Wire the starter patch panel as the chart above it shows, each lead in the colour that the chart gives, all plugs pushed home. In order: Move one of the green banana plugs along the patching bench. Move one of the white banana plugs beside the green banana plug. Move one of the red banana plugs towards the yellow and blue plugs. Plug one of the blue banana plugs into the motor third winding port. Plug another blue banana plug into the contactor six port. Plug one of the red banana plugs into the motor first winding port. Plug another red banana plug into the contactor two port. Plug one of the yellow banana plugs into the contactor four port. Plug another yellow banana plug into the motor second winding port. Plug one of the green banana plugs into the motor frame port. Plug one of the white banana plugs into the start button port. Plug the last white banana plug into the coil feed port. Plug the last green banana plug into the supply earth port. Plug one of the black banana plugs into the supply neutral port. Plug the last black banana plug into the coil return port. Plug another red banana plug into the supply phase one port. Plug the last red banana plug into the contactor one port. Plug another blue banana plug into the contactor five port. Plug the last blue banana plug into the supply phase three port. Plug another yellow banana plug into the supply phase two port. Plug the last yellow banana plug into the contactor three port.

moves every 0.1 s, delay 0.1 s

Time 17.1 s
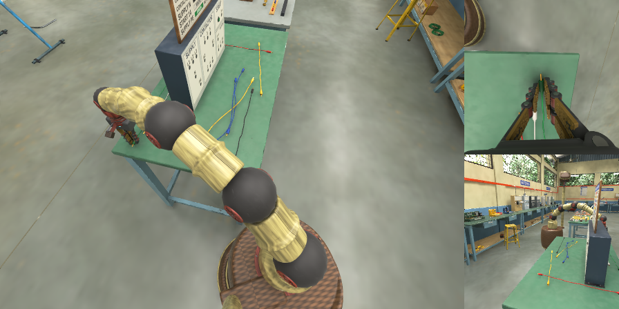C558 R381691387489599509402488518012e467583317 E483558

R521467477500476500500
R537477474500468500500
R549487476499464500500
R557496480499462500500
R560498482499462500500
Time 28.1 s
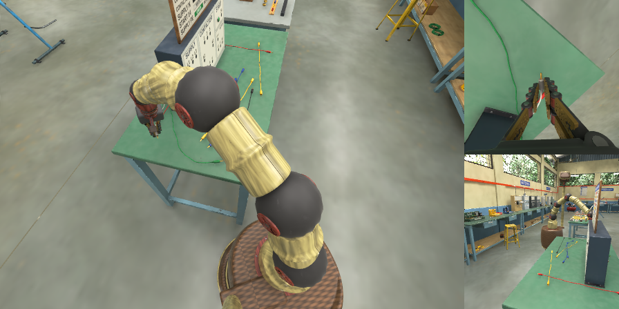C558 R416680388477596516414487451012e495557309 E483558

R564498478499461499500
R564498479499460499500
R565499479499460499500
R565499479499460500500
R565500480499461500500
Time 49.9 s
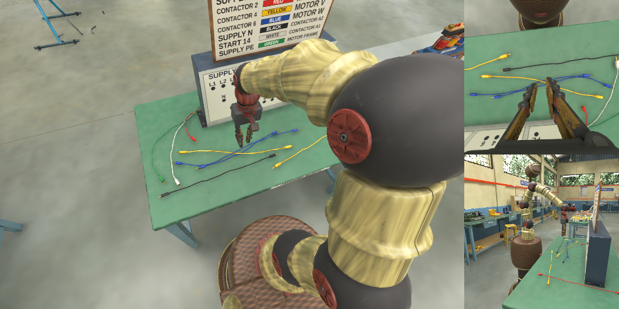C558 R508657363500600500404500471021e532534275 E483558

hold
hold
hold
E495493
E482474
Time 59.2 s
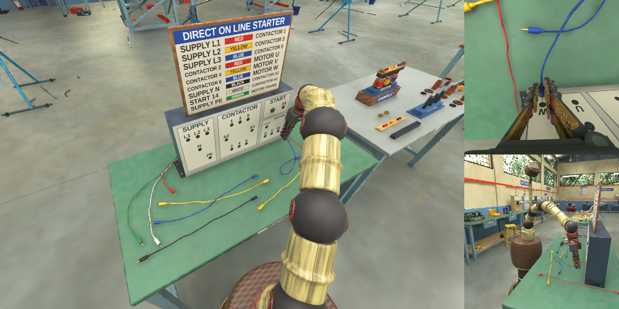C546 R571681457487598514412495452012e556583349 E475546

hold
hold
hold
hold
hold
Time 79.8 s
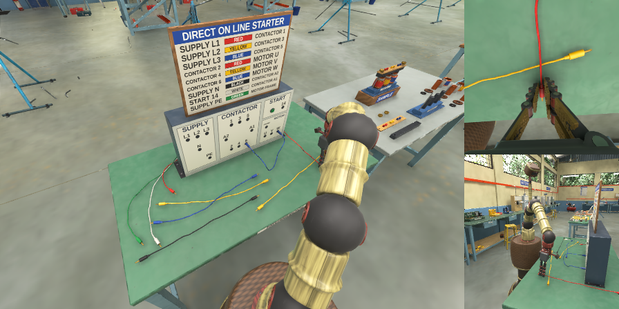C546 R615697417507599486590499544012e570582340 E475546

hold
R500486497500499501500
R501474492500497501500
R506465477499490502500
R510468458498483503500
R515476443497477503500
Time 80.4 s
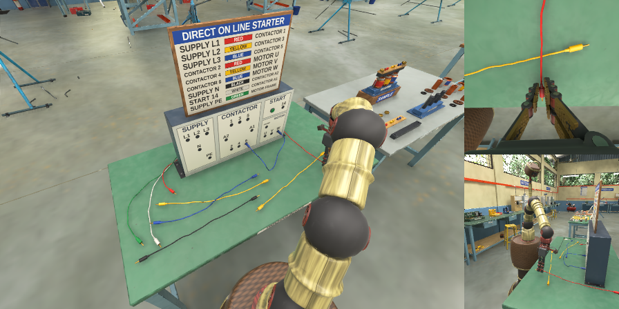C546 R617687408507599486583502555012e570573332 E475546

R517483435496474504500
R517490432495472504500
R517490433495471503500
R517491433495471502500
R518490433494471502500
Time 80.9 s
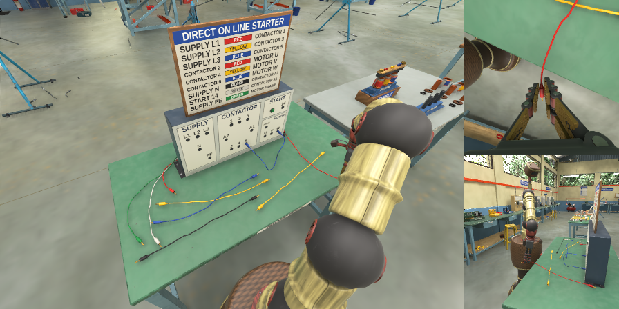C546 R626681376509598484548510587012e569558313 E475546

R518490432494471502500
R518490433494470501500
R515490436494468500500
R509489443493465499500
R498489464492463498500
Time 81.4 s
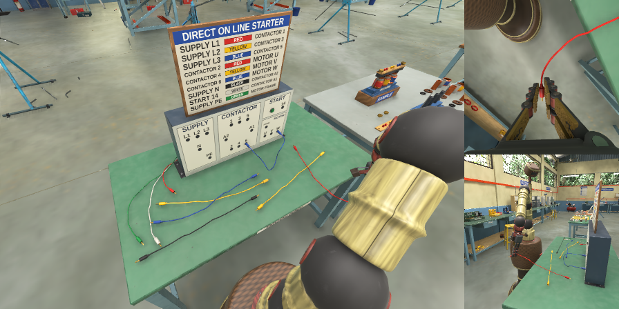C546 R634677345517597482495519598012e563548294 E475546

R485490488492462498500
R472492518493462497500
R463493539494464497500
R459495551495468497500
R458495553496471497500
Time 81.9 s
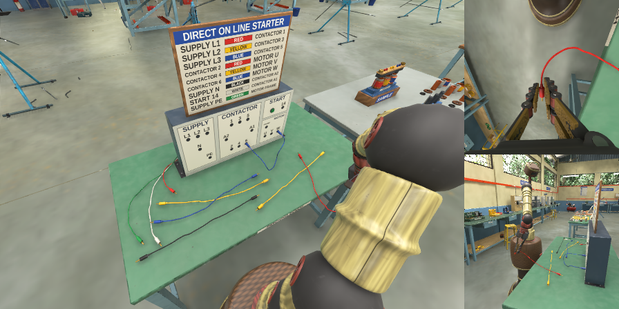C546 R620673354534593486441532574012e553545293 E475546

R459495553498471497500
R459495553498471497500
R458495554499471497500
R458495555499471497500
R458495555500471496500
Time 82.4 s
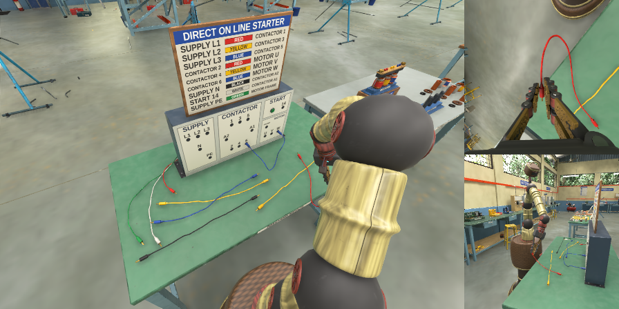C546 R599672382543590501415540534012e545546300 E475546

R458495555500471496500
R458495554501471496500
R458494555501471496500
R458495554502471496500
R458495555502471496500
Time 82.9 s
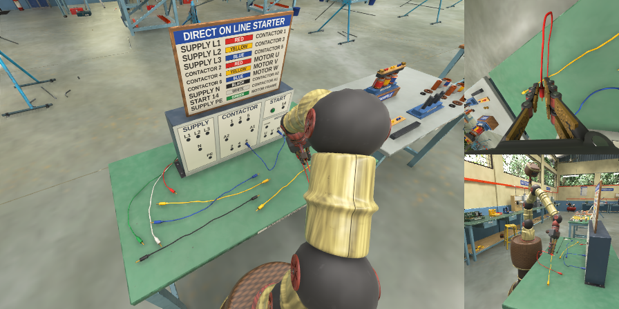C546 R578670410545586523413548489012e538549308 E475546

R458498555503472496500
R458503554503475497500
R459515549502482498500
R463525544502489499500
R471527535502495500500
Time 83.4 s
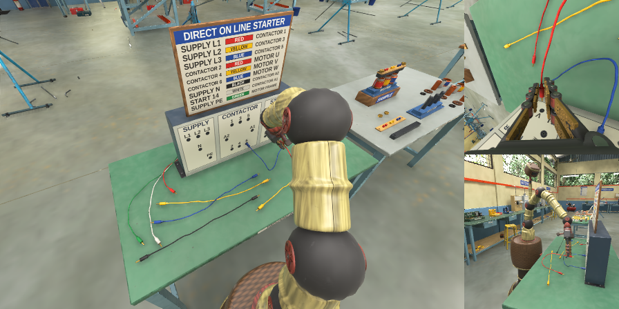C546 R557675436538584540425553460012e533557322 E475546

R479521527
R486511518
R491504512
R495500507
R497499505
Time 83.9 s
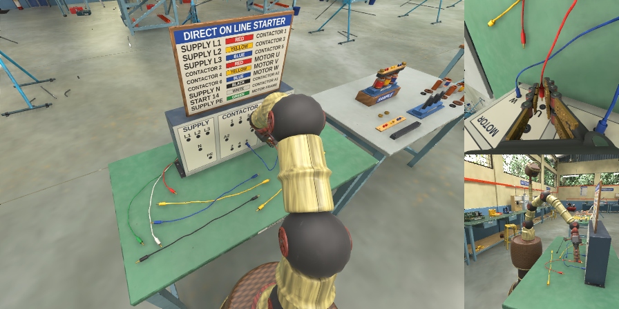C546 R550682445537583541426553460012e530564330 E475546

hold
hold
hold
hold
hold
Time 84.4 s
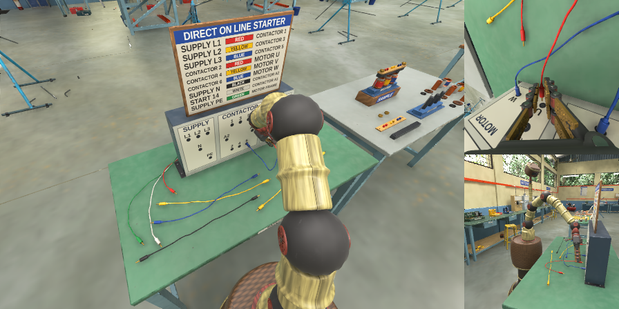C546 R550682446537583541425553460012e530564331 E475546

hold
hold
hold
hold
R498497499
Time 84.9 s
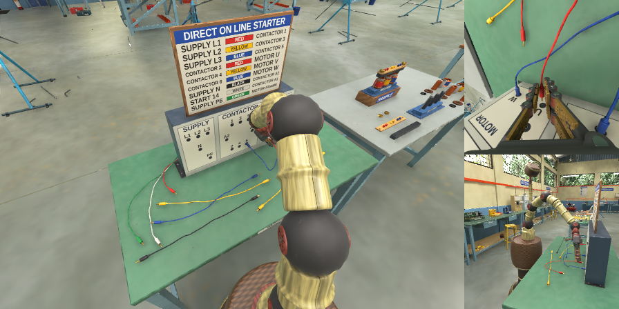C546 R550682446537583541425553460012e530564331 E475546

R497496500
R496496502
R496497503
R497498504
R497498504
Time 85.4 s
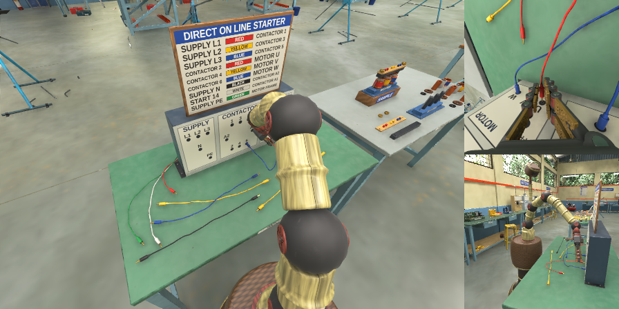C546 R549682448537583541425553460012e529565332 E475546

R497498504500499500500
R497498503
R497498504
R497498504
R497497505
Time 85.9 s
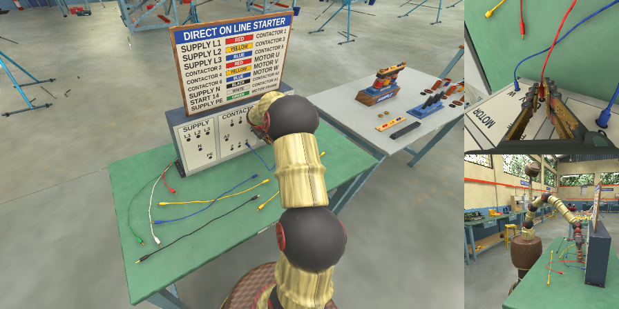C546 R547682450537583541426553459012e528566334 E475546

R496497505
R496497505
R496497506
R495497507
R494496509
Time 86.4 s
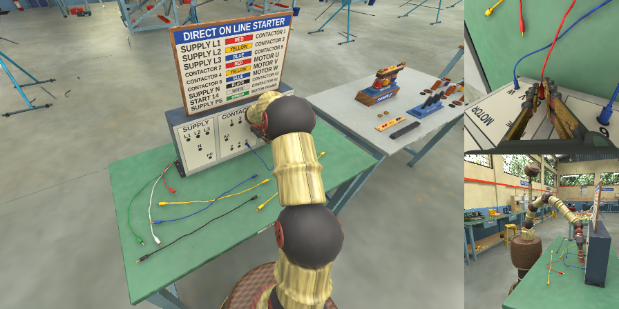C546 R546682453537584541426553459012e527567336 E475546

R494496508
R499497499501499500500
R499497498502499500500
hold
hold
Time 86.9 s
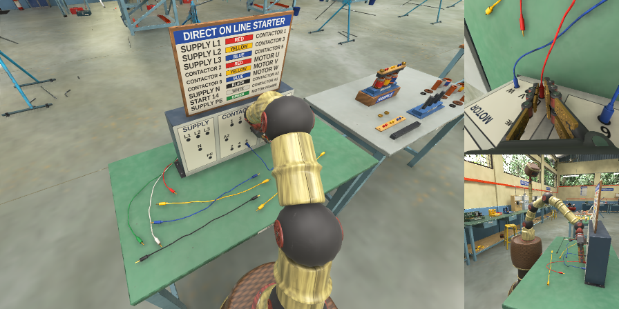C546 R546682452538583541426554459012e527567335 E475546

hold
hold
R499496499501499501514
R499496498501499501509
hold
R499496498501500500500
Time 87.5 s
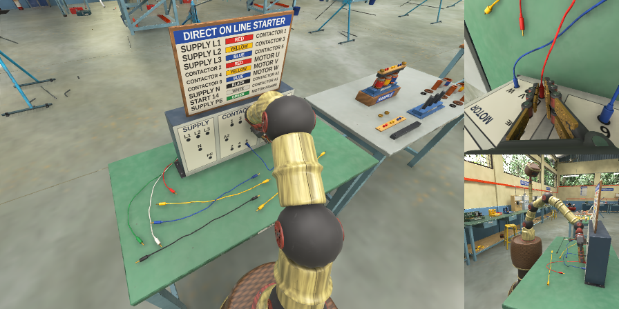C546 R546682452537583541426553459012e528567334 E475546

hold
hold
hold
hold
hold
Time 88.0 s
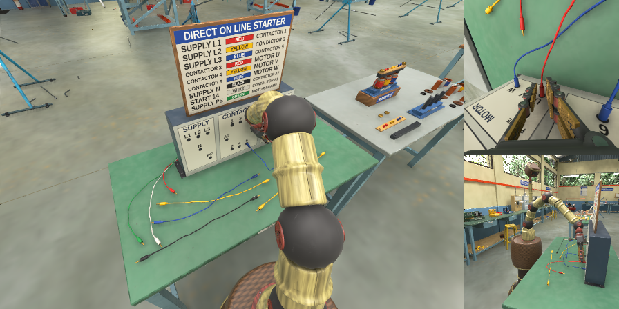C546 R546681452537583542426553459021e528567334 E475546

hold
hold
hold
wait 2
R499490491
R499483483499500501500
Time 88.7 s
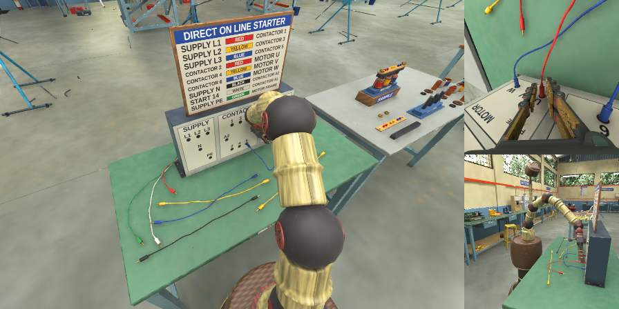C546 R546681451537583542426553459021e528566333 E475546

R505476476498500504500
R515477473495501508522
R533481474491501514500
R546486477487501519500
R557491484486501522500
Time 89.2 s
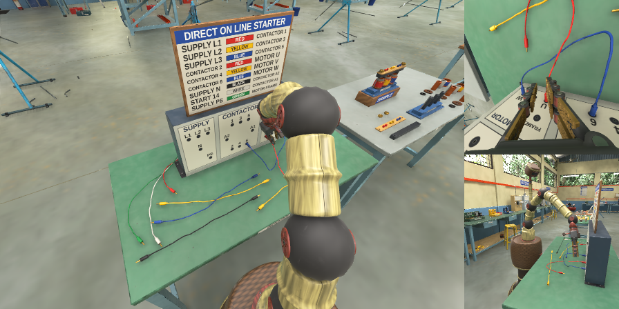C546 R558671440523592532418536455021e538556325 E475546

R558496491486500523500
R554508494488500520500
R545519495491500515500
R531525495494500509500
R519523496
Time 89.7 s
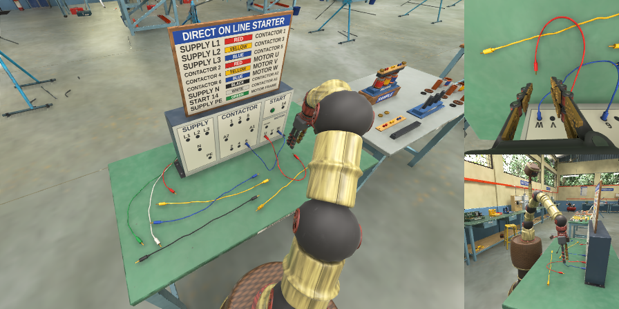C546 R581677436494599514412501452043e556565333 E475546

R509517496500500501500
R504511497
R503505498
R502504499
hold
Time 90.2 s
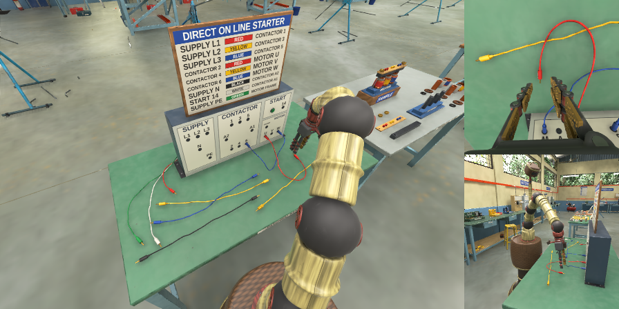C546 R585684435493599514412500452043e559568336 E475546

hold
hold
hold
R504508492500502500478
R508519487499503500500
R508526486499503501500
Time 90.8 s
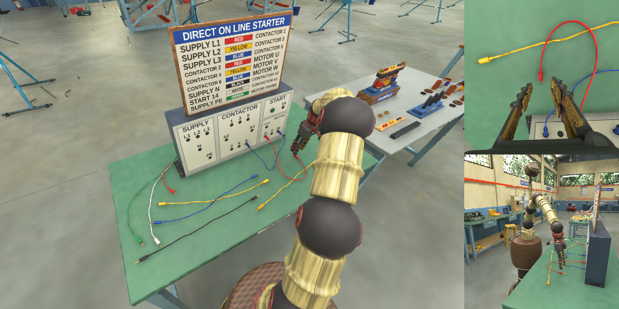C546 R586688433493599513411500454043e560569336 E475546

R505524491500502500500
R502519495
R500514497
R499506499
R499501498500501500500
